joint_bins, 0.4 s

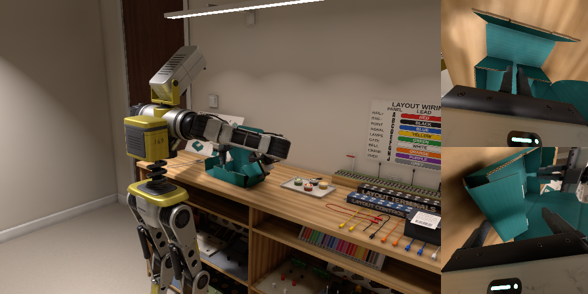R joints 65 66 -88 103 125 -30 15, 460 -169 98, 30 76 -57, 3 59 80, 109. L joints 79 22 -93 85 81 -82 -29, 469 64 69, -1 -1 -100, 100 -5 -1, 10. Torso joints 471. Base. Camera -851 -1157 647, 70 66 -26, 68 -73 -1

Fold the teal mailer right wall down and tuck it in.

143 119 109 132 91 135 164 194 128 128 128 128 128 128 128 30 128 128 128 128
